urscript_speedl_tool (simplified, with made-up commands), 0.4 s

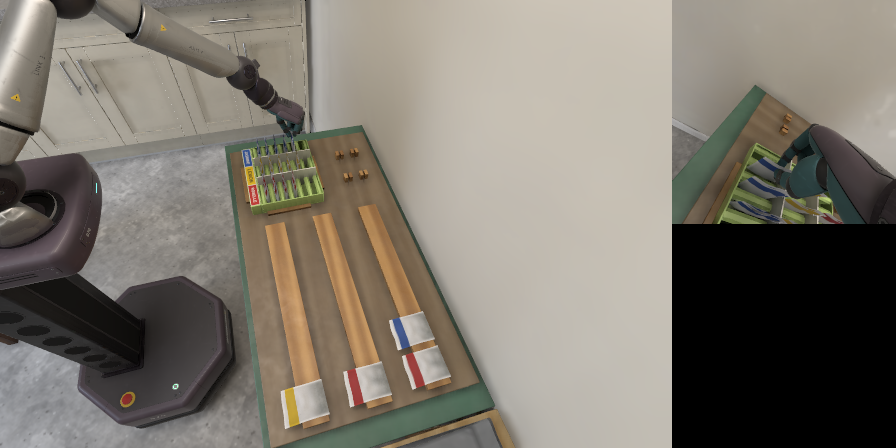R -109 688 800, -3 100 -1, 99 3 17, 0, tips 16 40 123, 17 55 124, 7 45 63, -10 43 56, -22 42 51. Base. Camera 808, 3 82 57, 100 -3 0

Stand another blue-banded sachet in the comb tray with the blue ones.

speedl(in_tool([0.000, 0.000, 0.025, 0.00, 0.00, 0.00]), a=5)
rq_move(254)
set_thumb([0.000, 0.000, 0.000])
set_index([0.000, 0.000, 0.000])
set_middle([0.000, 0.000, 0.000])
set_ring([0.000, 0.000, 0.000])
set_little([0.000, 0.000, 0.000])
set_base([0.000, 0.000, 0.000])
